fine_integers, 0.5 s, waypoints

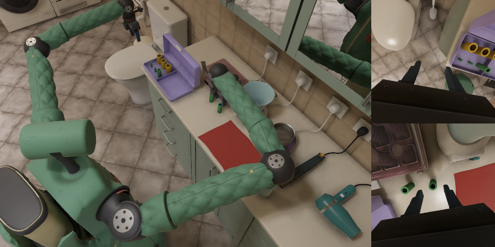R 790 -111 918, 13 -4 -99, -29 -96 0, 51. L 825 543 978, 8 -1 -100, -21 -98 0, 60. Base. Camera 13 -596 1990, 42 40 -81, 65 -76 -3
79012,-11103,91836,30760,-4613,2149,5113,82534,54334,97796,31159,-3326,1296,6033,0,0,0

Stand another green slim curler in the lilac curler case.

79385,-11010,87370,30793,-4620,2148,5113,82554,54333,97776,31158,-3325,1298,6033,0,6,-1
